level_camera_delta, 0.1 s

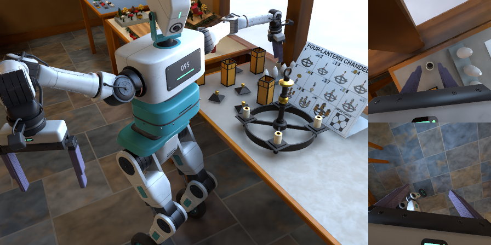R -338 557 545, 0 100 0, -100 0 -3, 128. L 506 850 1771, 20 98 4, 19 0 -98, 53. Base. Camera 1701, -3 59 81, 100 5 0

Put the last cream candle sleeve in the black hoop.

R500500500 L500503500500500500500 B500500500
